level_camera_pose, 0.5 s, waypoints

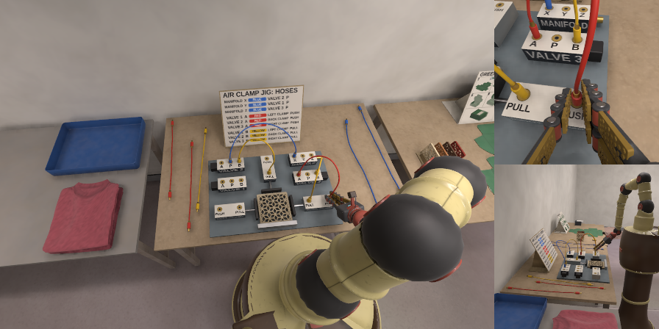R 382 1025 431, -20 69 69, 96 0 27, 15. Base. Camera 1107, 0 86 51, 100 0 0
R596756358480569569596500527015 B500500500

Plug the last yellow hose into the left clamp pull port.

R596756358480569569596501527028
